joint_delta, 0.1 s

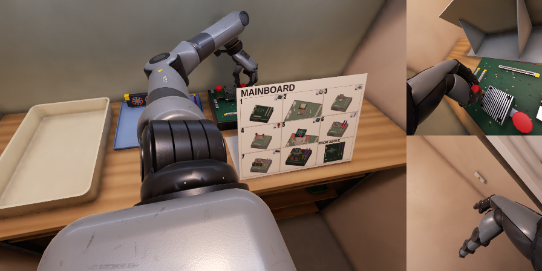R joints -3 30 35 138 -134 53 -93, 513 -296 405, 79 61 -4, 61 -79 8, 96, tips 17 -13 122, 29 106 123, 6 107 125, -18 107 121. L joints -14 78 28 62 109 -84 -71, 361 710 121, 0 0 -100, -83 55 0, 19, tips 18 -28 124, 25 -64 125, 6 -64 125, -13 -42 57. Torso joints 646. Head 79 49. Camera 66 76 578, 13 64 -75, 98 -19 0

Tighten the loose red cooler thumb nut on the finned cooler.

R498499500500501498499500 L412493547572499581601503t500502500i500498500m500499500r500501500 E499500
